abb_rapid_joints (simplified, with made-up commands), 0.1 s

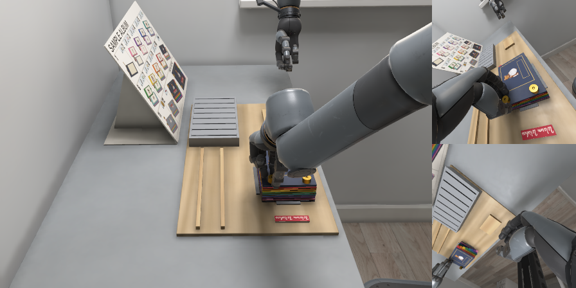R joints 38 90 -52 96 131 -71 87, 489 -329 150, -9 96 -26, 2 -26 -97, 15, tips 17 31 124, 25 63 125, 6 62 125, -13 40 66. L joints 90 62 -126 98 -15 16 95, 522 106 70, -1 0 -100, -33 94 1, 21, tips 17 -28 124, 25 -65 125, 6 -66 125, -13 -40 66. Torso joints 672. Base. Camera 551 816 582, 10 -84 -53, -99 -11 -1
T_ROB_R: MoveAbsJ [37.5,89.7,-52.0,95.7,131.5,-70.9,87.4], v10, fine, tool0;
T_ROB_R: g_MoveTo 15.4;
T_ROB_R: Set_thumb [16.9,30.8,123.8];
T_ROB_R: Set_index [24.9,62.9,124.9];
T_ROB_R: Set_middle [5.6,62.4,124.7];
T_ROB_R: Set_ring [-13.1,40.0,66.2];
T_ROB_L: MoveAbsJ [90.2,61.6,-126.4,98.3,-15.2,16.5,94.6], v10, fine, tool0;
T_ROB_L: g_MoveTo 21.4;
T_ROB_L: Set_thumb [16.8,-27.7,124.0];
T_ROB_L: Set_index [25.2,-65.5,124.7];
T_ROB_L: Set_middle [5.6,-65.7,124.7];
T_ROB_L: Set_ring [-13.1,-40.0,66.3];
Set_torso [672.1];
Set_base [0.0,0.0,0.0];

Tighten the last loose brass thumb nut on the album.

T_ROB_R: MoveAbsJ [37.5,89.6,-52.1,95.6,131.4,-70.9,87.4], v10, fine, tool0;
T_ROB_R: g_MoveTo 15.7;
T_ROB_R: Set_thumb [17.0,30.7,123.8];
T_ROB_R: Set_index [25.2,63.2,124.9];
T_ROB_R: Set_middle [5.6,62.1,124.7];
T_ROB_R: Set_ring [-13.3,39.9,66.5];
T_ROB_L: MoveAbsJ [96.7,61.2,-134.8,108.8,-9.3,-6.8,110.6], v500, fine, tool0;
T_ROB_L: Set_thumb [16.9,-27.5,124.0];
T_ROB_L: Set_index [24.7,-64.9,124.7];
T_ROB_L: Set_middle [5.6,-65.8,124.7];
T_ROB_L: Set_ring [-13.3,-40.0,66.5];
Set_base [-0.1,0.0,0.0];
